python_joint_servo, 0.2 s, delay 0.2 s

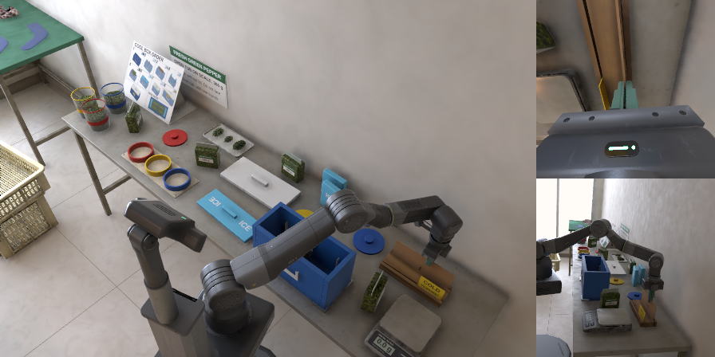R joints 44 71 30 0 79 -118, 547 -557 904, 0 0 -100, 96 -28 0, 2. Torso joints 481. Base. Camera -535 -455 2261, 63 31 -71, 44 -90 0
arm.servo_j([0.764, 1.241, 0.522, -0.001, 1.377, -2.051])
arm.gripper.move(0.002)
torso.move(0.481)
base.move(0.000, 0.000, 0.000)

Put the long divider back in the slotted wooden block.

arm.servo_j([0.765, 1.243, 0.522, -0.001, 1.377, -2.050])
arm.gripper.move(0.030)
